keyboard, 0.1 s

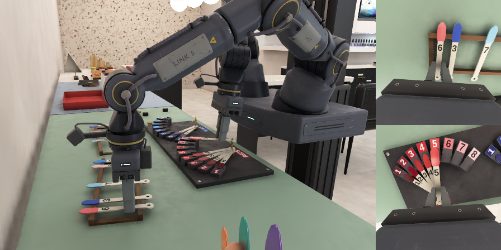R 98 256 789, -13 99 -3, -26 0 97, 12. L -112 304 505, 0 100 0, -16 0 99, 13. Base. Camera 330, 0 27 96, 100 -1 0

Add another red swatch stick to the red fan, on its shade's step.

R> x12 L> d1 f1 x13
